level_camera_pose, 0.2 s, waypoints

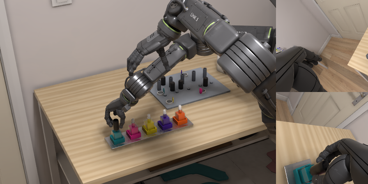R -115 915 1339, 1 100 1, -87 1 49, 22, tips 11 22 105, 20 57 105, 5 56 105, -8 34 48, -18 34 43. L 7 581 1112, 0 100 0, 100 0 2, 81, tips 13 10 103, 18 -89 104, 3 -90 105, -11 -90 102, -24 -88 86. Base. Camera 993, -2 51 86, 100 4 0
R471729585501600501413501549022t500500500i500500500m500500500r500500500l500500500 L502645528500600500600500502081t500500500i500500500m500500500r500500500l500500500 B500500500

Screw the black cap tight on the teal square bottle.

R471728585500600500401500488024t500499500m500501500r500499504l500499503
